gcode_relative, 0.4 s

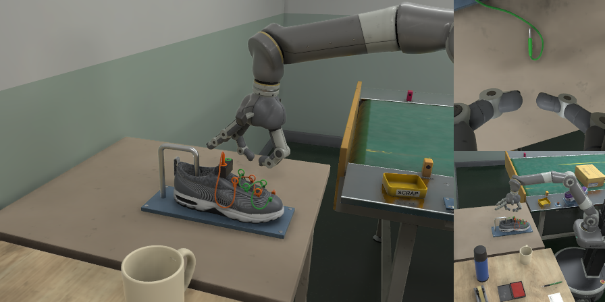R 713 -72 49, 10 -1 -99, 99 -12 10, 17, tips 0 -21 158, 30 123 159, 0 19 160, -30 125 157. Camera 279 761 452, 49 -79 -37, -85 -53 1

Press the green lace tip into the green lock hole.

G91 G1 X0.0 Y1.0 Z-0.1 A0.3 B0.2 C-2.0 S17.0
